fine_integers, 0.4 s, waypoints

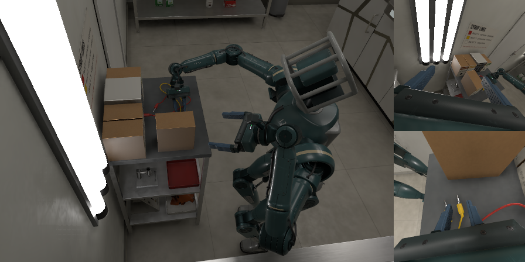R 527 -228 62, -16 57 -81, 95 32 3, 33. L 386 224 471, 84 -37 -40, -36 -93 10, 110. Base. Camera 481 812 1178, -3 -63 -77, -100 -2 5
52732,-22817,6153,-15024,-21193,-5292,3350,38568,22367,47091,23910,-3615,15231,11000,0,0,0

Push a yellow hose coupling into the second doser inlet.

52535,-23162,1321,-14171,-21642,-4673,3350,38572,22359,47074,23910,-3624,15222,11000,24,3,5
